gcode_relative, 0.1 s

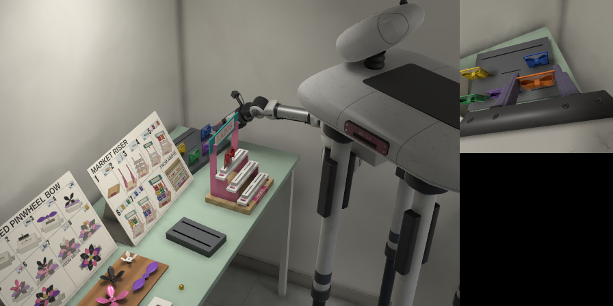R 958 -61 895, 76 29 -59, 35 -94 0, 59. Base. Camera -784 1132 2113, 69 -49 -54, -58 -81 0

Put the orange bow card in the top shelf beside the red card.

G91 G1 X-15.5 Y-5.8 Z7.0 A0.0 B0.0 C0.0 S49.0
